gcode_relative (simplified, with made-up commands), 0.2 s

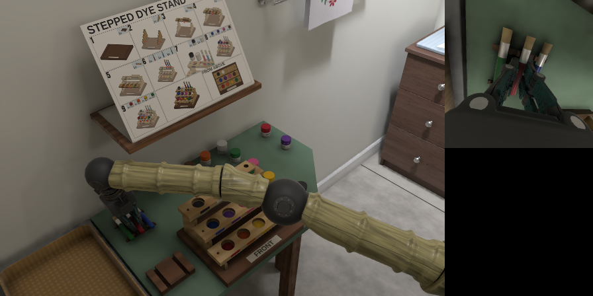R 1005 -34 25, -7 -19 -98, -31 -93 21, 13. Base. Camera 315 522 976, 42 -65 -63, -86 -51 -4

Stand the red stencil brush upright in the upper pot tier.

G91 G1 X-2.8 Y-0.6 Z12.9 A-1.1 B-0.8 C0.0 S0.0
